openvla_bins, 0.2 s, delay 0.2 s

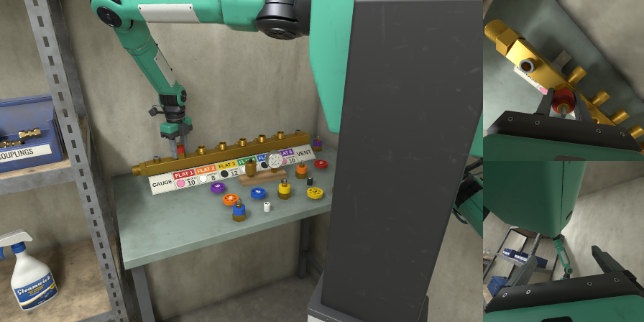R 332 -57 715, -77 -64 -1, 57 -69 44, 110. L -222 -31 1201, 3 89 45, 56 -38 73, 38. Base. Camera 609, -2 -89 -45

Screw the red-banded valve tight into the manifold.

128 128 128 128 128 128 255 128 128 128 128 128 128 161 128 128 128
